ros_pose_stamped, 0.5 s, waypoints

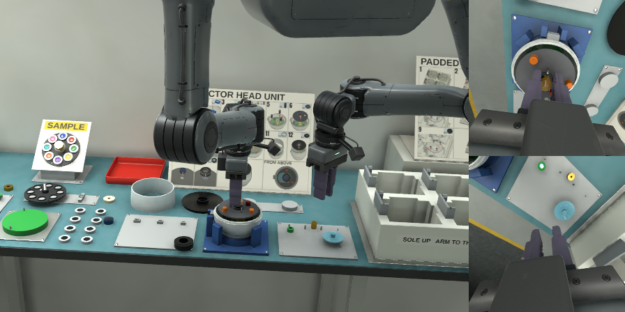R 145 -107 157, 0 0 -100, 48 -88 0, 19. L 241 80 112, 0 0 -100, 94 -34 0, 19. Base. Camera -968 487 780, 87 -29 -40, -30 -95 4
right_pose: {position: {x: 0.1448, y: -0.1069, z: 0.1569}, orientation: {x: 0.969, y: 0.247, z: -0.001, w: 0.000}}
right_gripper: {position: 0.0186}
left_pose: {position: {x: 0.2407, y: 0.0803, z: 0.1125}, orientation: {x: 0.819, y: 0.574, z: 0.000, w: 0.002}}
left_gripper: {position: 0.0188}
base: {forward: 0.0000, left: 0.0000, turn_left: 0.000}

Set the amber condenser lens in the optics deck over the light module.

right_pose: {position: {x: 0.1451, y: -0.1064, z: 0.1567}, orientation: {x: 0.969, y: 0.247, z: -0.001, w: 0.000}}
left_pose: {position: {x: 0.2406, y: 0.0805, z: 0.1021}, orientation: {x: 0.820, y: 0.573, z: 0.000, w: 0.001}}
left_gripper: {position: 0.0160}
